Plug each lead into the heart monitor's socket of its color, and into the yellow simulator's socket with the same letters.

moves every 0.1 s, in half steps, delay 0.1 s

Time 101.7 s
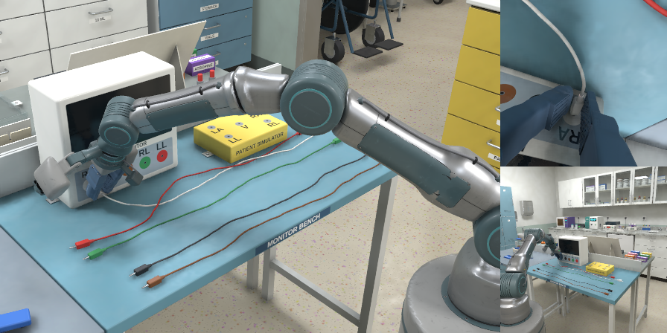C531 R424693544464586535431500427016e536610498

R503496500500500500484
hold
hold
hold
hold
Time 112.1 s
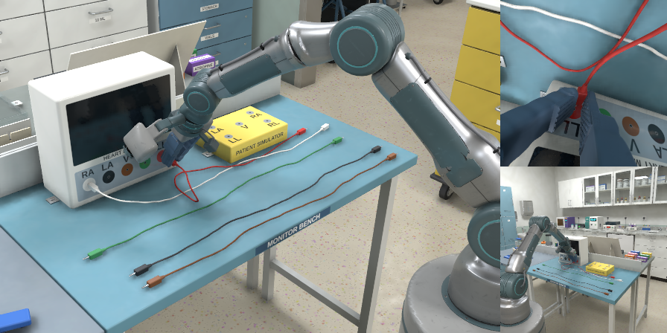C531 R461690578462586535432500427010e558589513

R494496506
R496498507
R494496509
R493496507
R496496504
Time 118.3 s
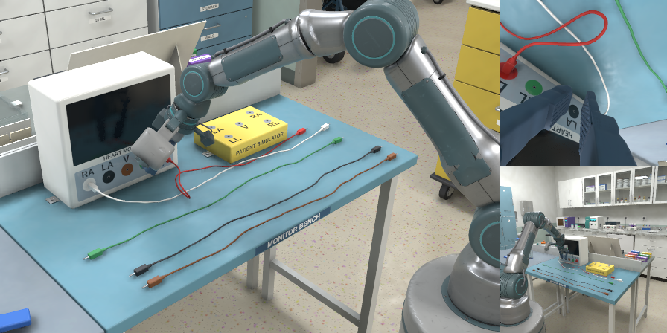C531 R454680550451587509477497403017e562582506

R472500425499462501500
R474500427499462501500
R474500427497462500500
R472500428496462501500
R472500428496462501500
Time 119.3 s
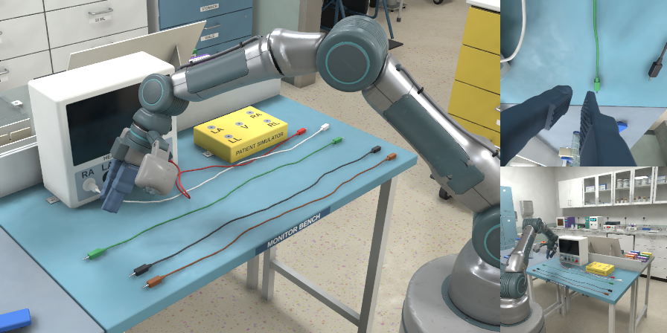C531 R438682513457586473544494410017e551591501

R478518437497466500500
R482528449499468501500
R491530469499478501500
R498526484499488501500
R503514494
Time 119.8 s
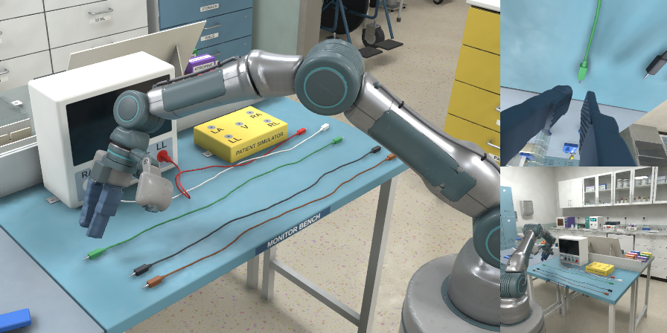C531 R433689500465586461565492424017e542601499

hold
hold
hold
R503516503500496500500
R504532504500494500500
R504540501
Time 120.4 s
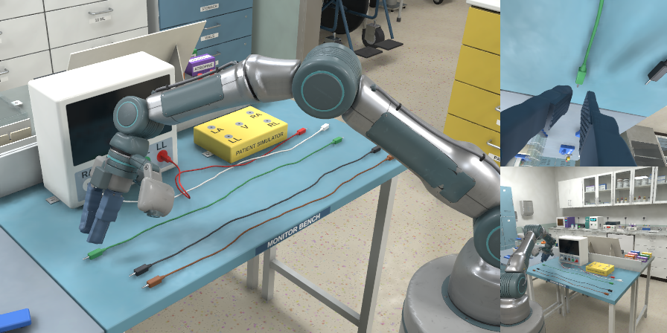C531 R433693500466585460567492426017e541602500

R504528499500498500500
R503522497
R501516499
R501510499
R503506500
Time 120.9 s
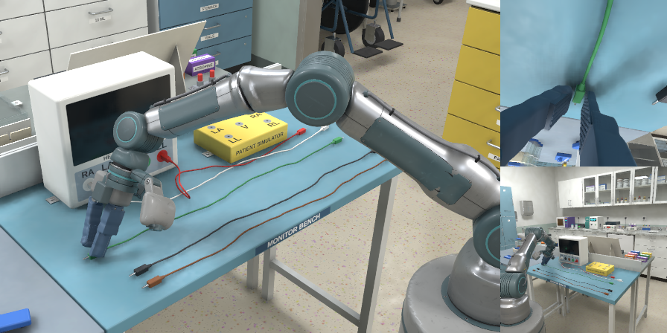C531 R433700500467585460568492427017e539607501

R503504500
hold
R503502500500500500483
hold
hold
hold
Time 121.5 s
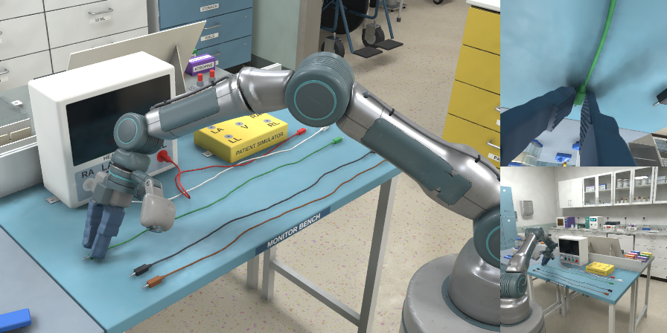C531 R433700500467585459568492427010e538607501

hold
hold
R503478500501506499500
R503454503501512499500
R507432510503524500500
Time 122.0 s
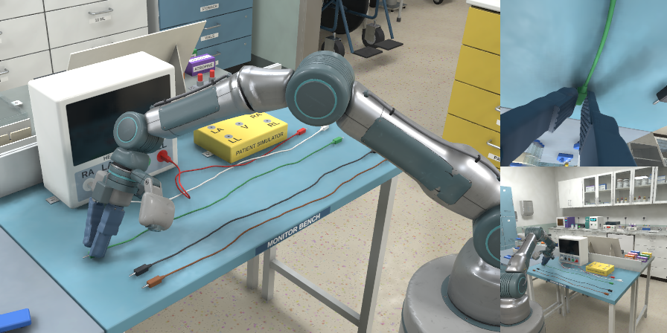C531 R433698500466586461566492426010e539606501

R513430521503534500500
R517438537503538500500
R520452551503538500500
R526470562503540500500
R531482566503540500500
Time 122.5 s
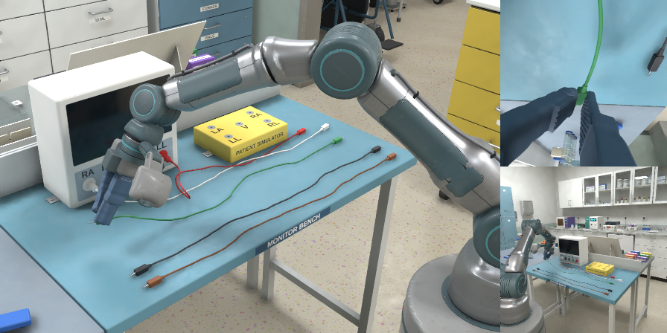C531 R436684509456586474541494409010e548593499

R533490569503540500500
R533494569503540500500
R532494567503540500500
R532494567503540500500
R533494569503540500500
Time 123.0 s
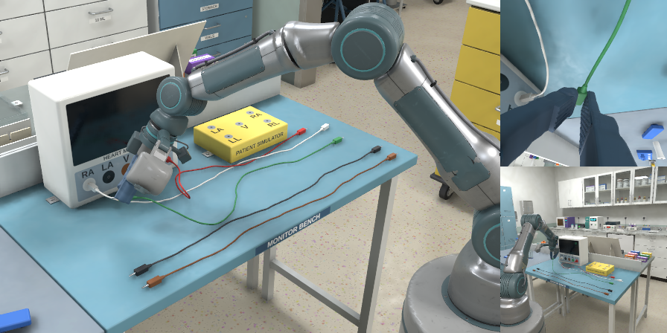C531 R444682527450587493505495400010e556585501

R533494569503538500500
R535492570503538500500
R535494570504540499500
R533496569504540499500
R531496569504540501500
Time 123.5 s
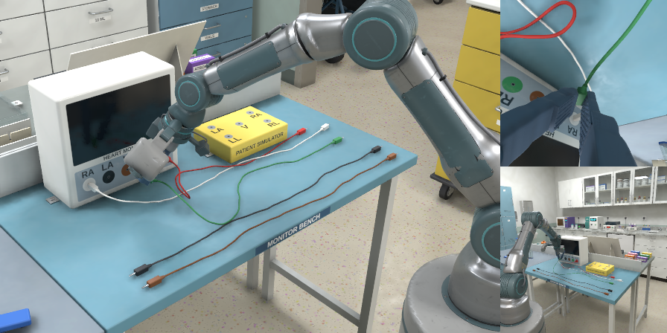C531 R453682545452587512471497404010e561581503

R525504572504540501500
R516512569503540500500
R501524565503540500500
R489528557503538500500
R485528541503526500500
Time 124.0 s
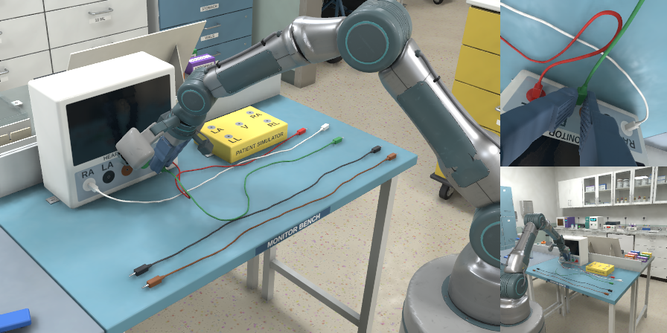C531 R456685563459586530439499420010e560584506

R486520526503514500500
R494510511501506501500
hold
hold
hold
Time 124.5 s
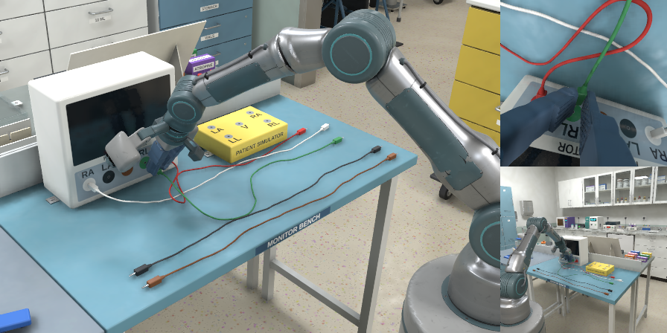C531 R453690568462586535432500427010e554590508

hold
R499496501
R494496506
R493496507
R493496507
R494494506
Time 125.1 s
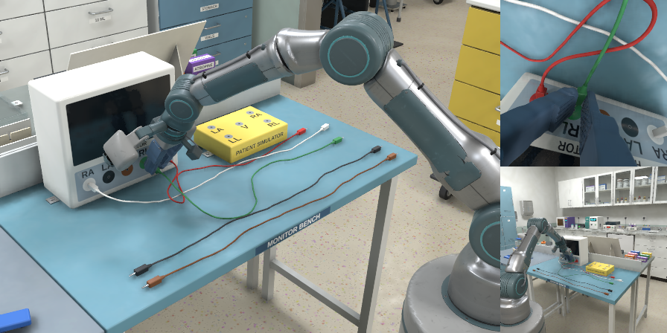C531 R452690569463586535432500427010e554591509

R496496507
R496498507
R493498507
R493496507
R496496507
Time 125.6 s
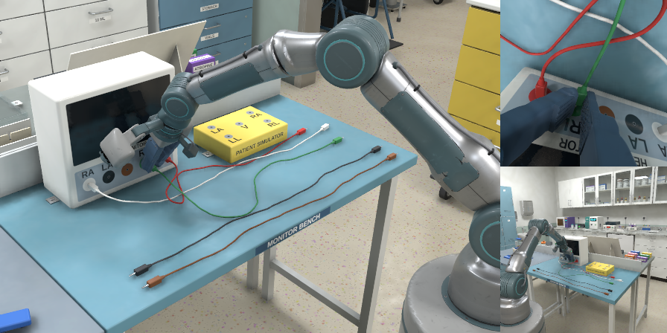C531 R450690571463586535432500427010e552593510

R497496506
R499496504
R500496503501502501500
hold
hold
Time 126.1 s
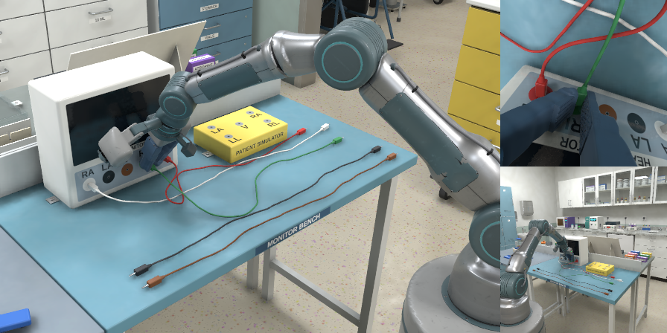C531 R449690572463586535431500427010e551594511

R503496500
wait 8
R503496500500500500510
R503496500500500500506
hold
hold
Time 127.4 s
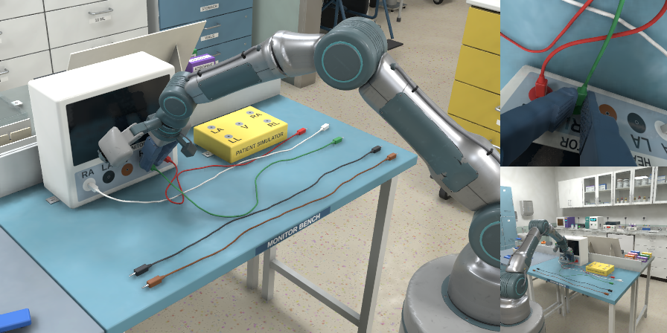C531 R449690572463586535431500427016e552594511

R503498497
R506504491
R508510489
R511510491
R513508493
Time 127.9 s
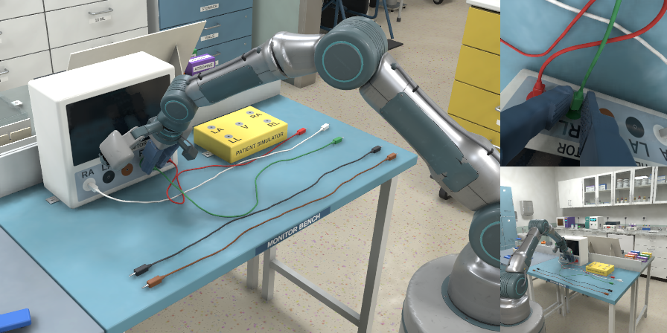C531 R450691570463586535431500427016e552594510

R510504496500502500500
hold
hold
R503496500500500500484
hold
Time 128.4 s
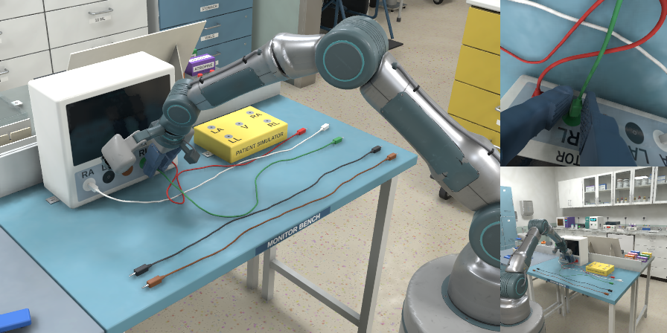C531 R451693570463586535431500428016e552593510

hold
R501496499
R500496500
R496494504
R490494510
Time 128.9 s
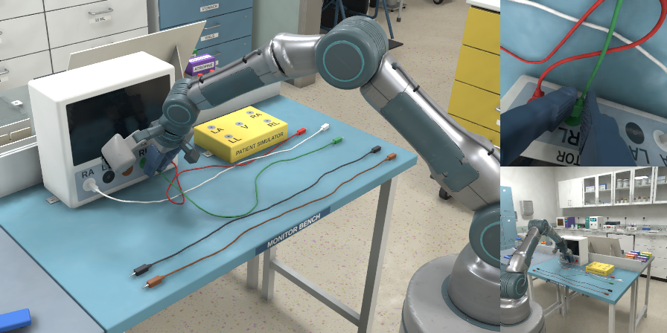C531 R451693570463586535431500428011e552593510

R486494514
R485494516
hold
R490494510
hold
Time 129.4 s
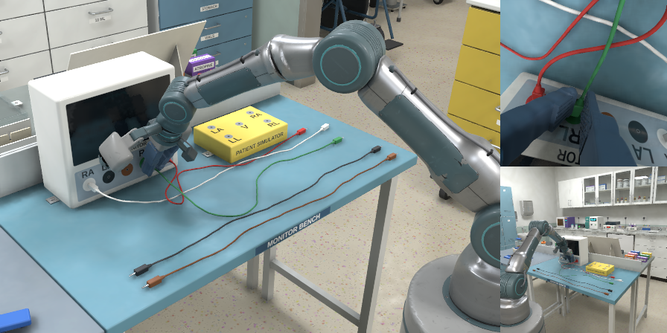C531 R450693571464587535430500428011e550596511

hold
R497496503501500501500
R503496497500500500500
hold
R504496499
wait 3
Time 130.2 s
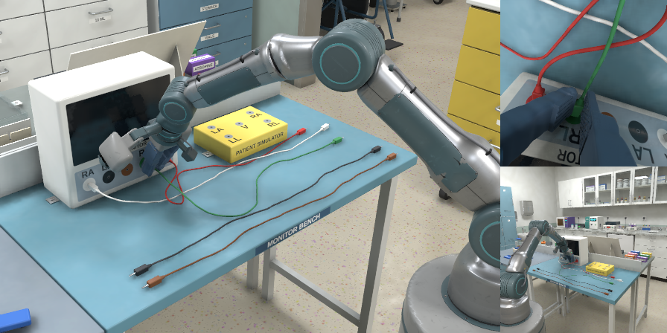C531 R450693571464587535430501428011e551595511

hold
R506496497
hold
hold
R504496499
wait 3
R503496500
hold
hold
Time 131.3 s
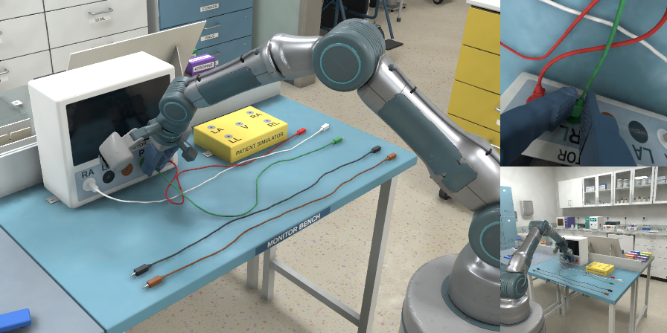C531 R450692571464587535430500428011e551595511

hold
R503496500500500500510
R503496500500500500506
hold
hold
R503496500
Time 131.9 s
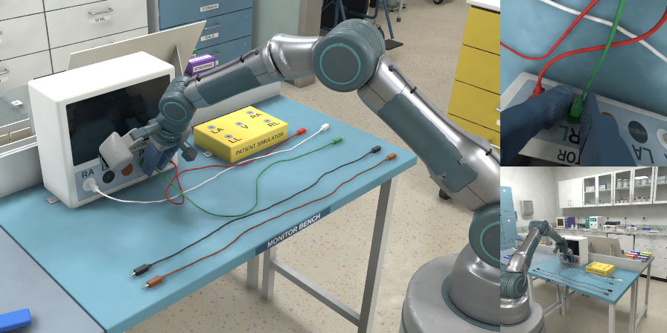C531 R450692571465587535431501428017e551595511

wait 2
R511476489
R520456477500498500500
R525440463500486500500
R525444454497474500500
R519458443497466500500
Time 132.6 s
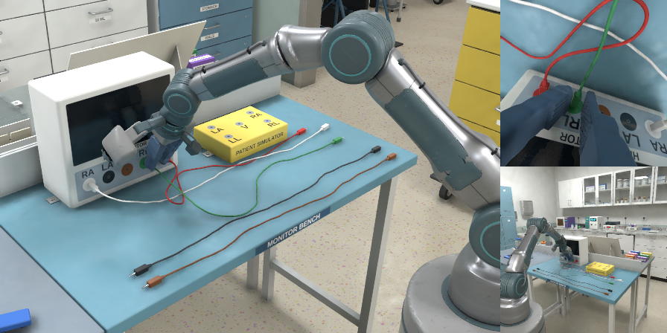C531 R453686567463587534433501426017e555589508

R512474433497462500500
R508490426497462500500
R505496426497462500500
R505500424497462500500
R503502422496462501500
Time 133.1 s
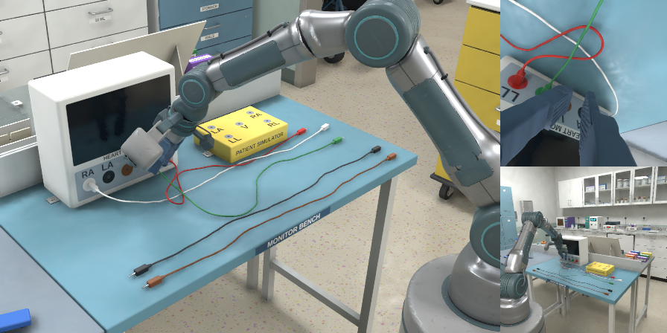C531 R456680550454587519460499408017e563580503

R505500424496462501500
R505500426497460500500
R505500424497460500500
R505500424497462500500
R506500422497462500500
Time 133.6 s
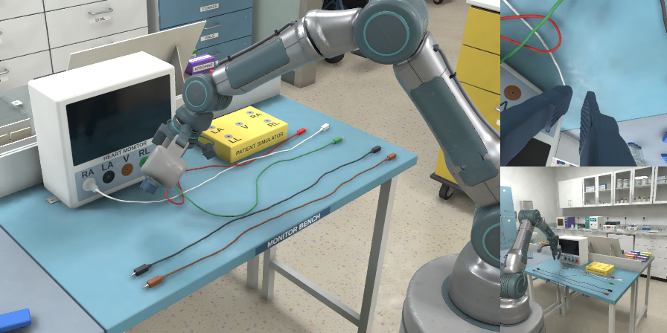C531 R456681531451587500494497400017e565578499

R506500425496462501500
R506500425496462501500
R506500425497462500500
R506500425497462500500
R508500424497462500500
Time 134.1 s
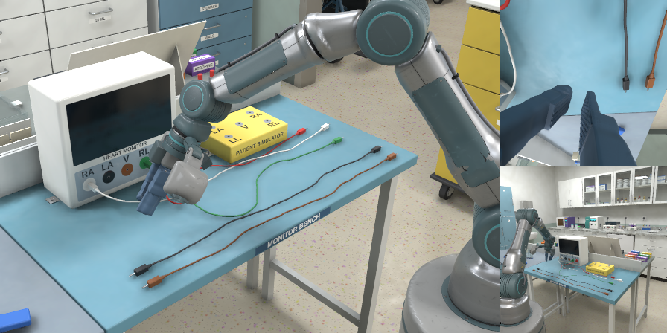C531 R457682511453587482527495404017e564577496

R509502425497462500500
R509506428497462500500
R508518435496464501500
R506528445497468500500
R505532466497476500500
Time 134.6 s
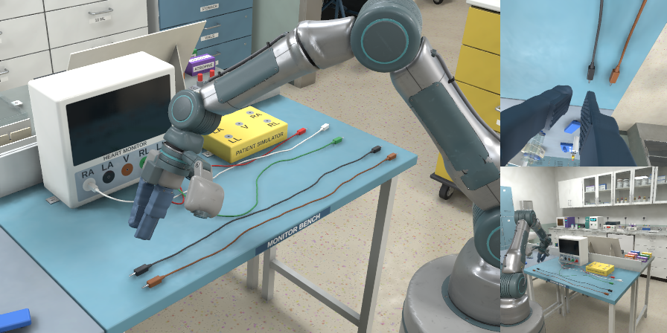C531 R458684493462586466558493419017e561579493

R503526483499486501500
R504516496
hold
hold
hold
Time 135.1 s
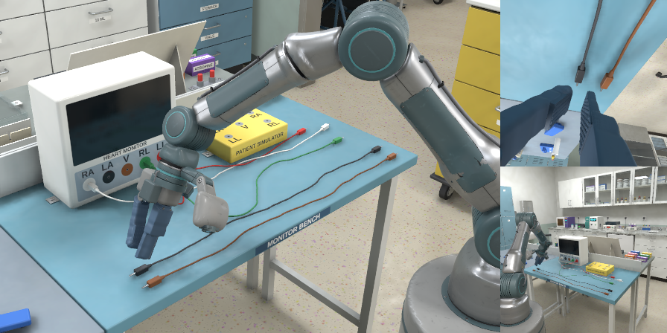C531 R458690488466585460567492426017e557582493

hold
hold
R501498501
hold
R501498501
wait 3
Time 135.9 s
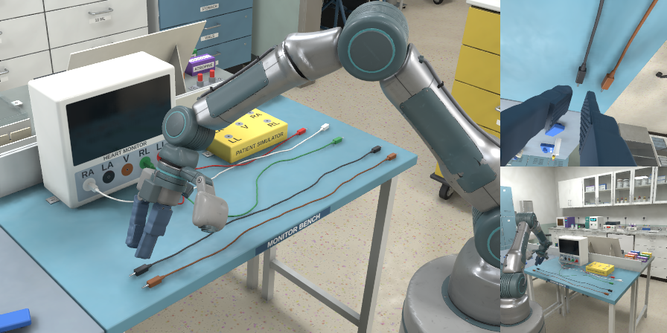C531 R458690488466585461567492426017e557582493

R501514499500496500500
R501530499
R501538499499496499500
R503530500500498500500
R503522500
R504514499
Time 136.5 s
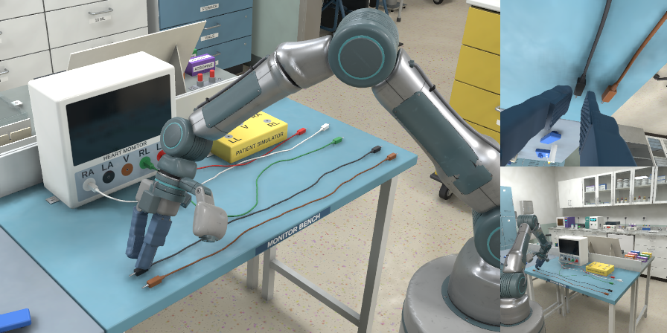C531 R458697488468585459569492428017e553586495

R503510497
R501508499
R501504499
R503502500500500500483
hold
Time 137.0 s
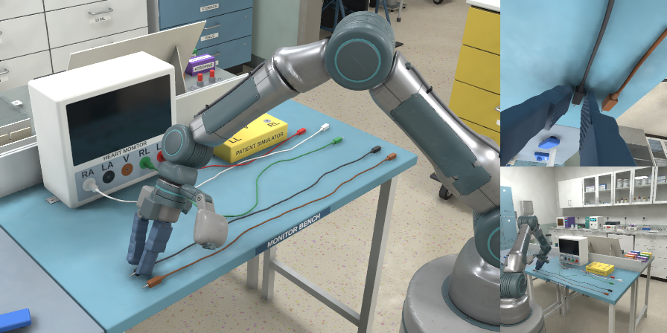C531 R458700488468585460569492428017e552587495

hold
hold
hold
hold
R501478501500506500500
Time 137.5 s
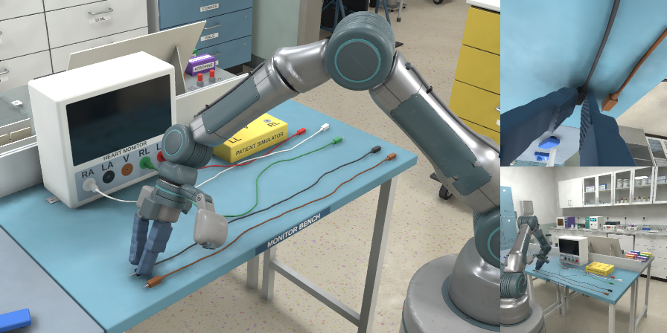C531 R458700488468585459569492428010e552587495

R500456503501512499500
R497436509503524500500
R496434516503534500500
R492440531501538501500
R486452545503540500500
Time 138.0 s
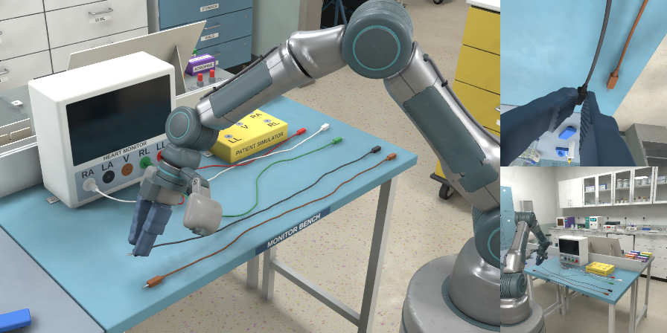C531 R457688491461586468553492416010e558581492

R482468555504540501500
R481478560504540501500
R482488564503538500500
R481490565503538500500
R481494565504540501500
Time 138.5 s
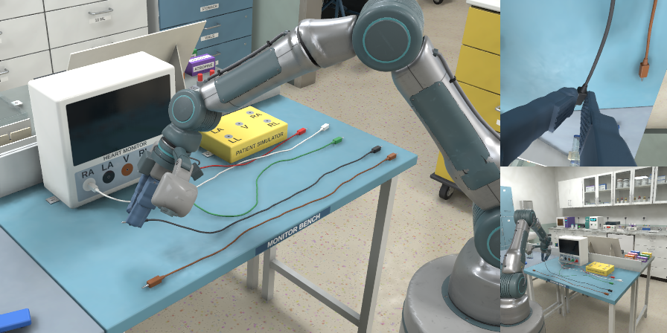C531 R452683506453587485521494402010e562578493

R482494567504540501500
R482494567503540500500
R482494567503540500500
R484494565504540501500
R484494565504540501500
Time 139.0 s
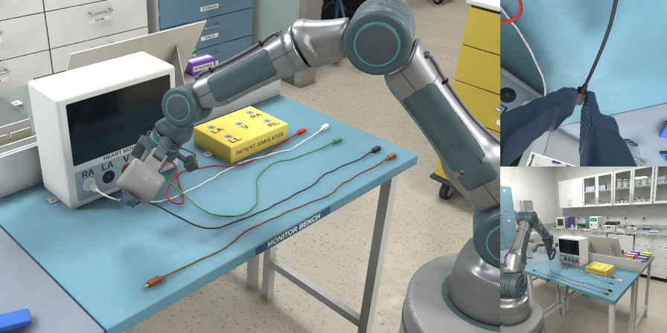C531 R447682523451587504485497401010e560580495

R481496565503540503500
R480500564503542500500
R480508561503542500500
R477512558504540501500
R475520554504538501500
